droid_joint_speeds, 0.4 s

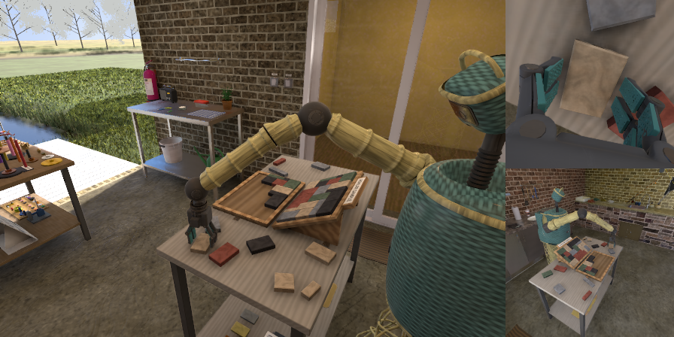R joints 121 -14 30 68 -23 -56 -67, 838 190 31, 0 0 -100, -95 -31 0, 79. Torso joints 566. Base. Camera 192 806 756, 49 -76 -43, -84 -54 -1

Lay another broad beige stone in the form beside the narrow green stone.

[0.00, 0.00, 0.00, -0.01, 0.00, 0.00, 0.00, 0.51, 0.000, 0.000, 0.000, 0.000]
